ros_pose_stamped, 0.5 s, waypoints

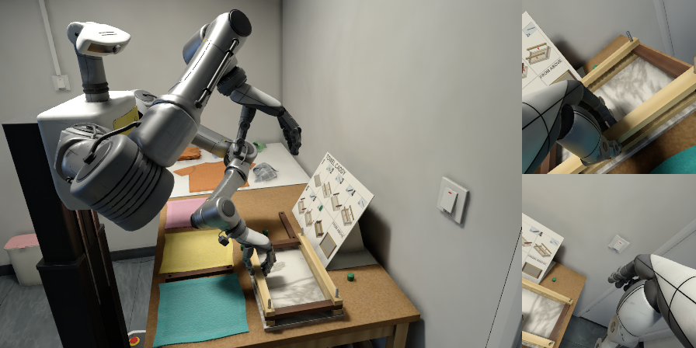R 499 -260 515, 0 0 -100, 100 0 0, 104, tips 9 -10 133, 25 112 135, 7 113 135, -11 113 131. L 478 -108 66, -2 -1 -100, -100 -10 2, 20, tips 16 -33 134, 25 -69 136, 6 -68 136, -11 -68 131. Base. Camera 465 -1010 771, 3 92 -39, 100 -4 -2
right_pose: {position: {x: 0.4988, y: -0.2600, z: 0.5150}, orientation: {x: -0.707, y: -0.707, z: 0.000, w: 0.001}}
right_gripper: {position: 0.1037}
right_thumb: {thumb_x: 0.0088, thumb_y: -0.0100, thumb_z: 0.1331}
right_index: {index_x: 0.0249, index_y: 0.1122, index_z: 0.1349}
right_middle: {middle_x: 0.0065, middle_y: 0.1127, middle_z: 0.1353}
right_ring: {ring_x: -0.0114, ring_y: 0.1131, ring_z: 0.1313}
left_pose: {position: {x: 0.4776, y: -0.1077, z: 0.0661}, orientation: {x: 0.741, y: -0.672, z: -0.003, w: 0.011}}
left_gripper: {position: 0.0199}
left_thumb: {thumb_x: 0.0156, thumb_y: -0.0327, thumb_z: 0.1343}
left_index: {index_x: 0.0247, index_y: -0.0691, index_z: 0.1355}
left_middle: {middle_x: 0.0063, middle_y: -0.0684, middle_z: 0.1356}
left_ring: {ring_x: -0.0114, ring_y: -0.0679, ring_z: 0.1312}
base: {forward: 0.0000, left: 0.0000, turn_left: 0.000}

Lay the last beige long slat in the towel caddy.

right_pose: {position: {x: 0.4990, y: -0.2596, z: 0.5152}, orientation: {x: -0.707, y: -0.708, z: 0.000, w: 0.001}}
left_gripper: {position: 0.0249}
left_thumb: {thumb_x: 0.0153, thumb_y: -0.0291, thumb_z: 0.1344}
left_index: {index_x: 0.0251, index_y: -0.0723, index_z: 0.1356}
left_middle: {middle_x: 0.0063, middle_y: -0.0720, middle_z: 0.1356}
left_ring: {ring_x: -0.0114, ring_y: -0.0717, ring_z: 0.1312}
